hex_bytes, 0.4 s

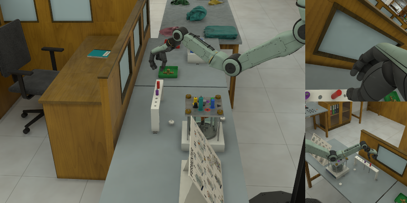R 7 866 1955, -6 100 3, -82 -7 57, 29, tips 19 32 149, 31 80 150, 8 80 150, -13 49 79. Base. Camera 1151, -1 49 87, 100 3 0

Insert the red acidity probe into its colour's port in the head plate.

7FE7ED934800800800BEB800800800800800800800800800800800800800800800
